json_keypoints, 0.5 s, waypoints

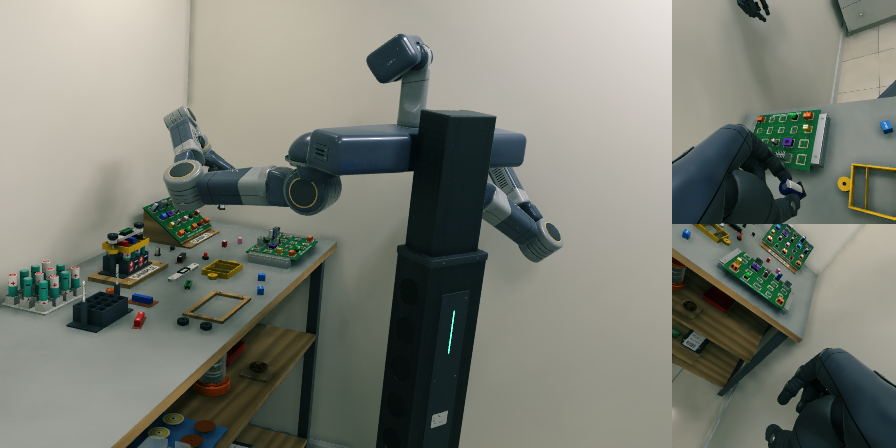R 296 -370 163, 0 0 -100, 82 57 0, 11, tips 14 28 124, 15 66 125, 7 43 74, -10 40 66, -21 39 60. L 544 198 178, -1 1 -100, 20 98 0, 3, tips 15 -35 124, 15 -61 125, 7 -45 63, -10 -42 56, -22 -41 51. Base. Camera -1182 1041 650, 79 -56 -26, -56 -82 9
{"right": {"points": [296.4, -370.1, 282.5, 283.3, -378.9, 162.5, 309.1, -360.9, 162.5], "thumb": [14.4, 28.1, 123.8], "index": [15.5, 65.8, 124.9], "middle": [6.5, 43.2, 74.2], "ring": [-9.9, 40.2, 66.0], "little": [-21.0, 38.8, 59.8]}, "left": {"points": [544.7, 197.8, 297.6, 546.0, 209.8, 177.6, 541.4, 187.1, 177.6], "thumb": [14.7, -35.1, 123.9], "index": [15.4, -61.3, 125.0], "middle": [6.6, -45.2, 62.6], "ring": [-9.9, -42.1, 56.3], "little": [-21.7, -41.2, 51.0]}, "base": [0.0, 0.0, 0.000]}

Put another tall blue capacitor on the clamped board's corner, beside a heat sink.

{"right": {"points": [296.0, -370.9, 282.2, 282.9, -379.6, 162.2, 308.8, -361.6, 162.2], "thumb": [14.5, 27.9, 123.8], "index": [15.8, 65.1, 124.8], "middle": [6.5, 43.3, 74.4], "ring": [-10.0, 40.2, 65.9], "little": [-20.8, 38.8, 59.9]}, "left": {"points": [541.9, 92.7, 258.3, 548.5, 99.8, 138.2, 533.9, 86.1, 138.3], "thumb": [15.9, -44.0, 121.3], "index": [16.5, -52.8, 122.5], "middle": [6.6, -45.2, 62.9], "ring": [-10.0, -42.4, 56.2], "little": [-21.2, -40.9, 51.1]}, "base": [-0.1, 0.0, 0.000]}
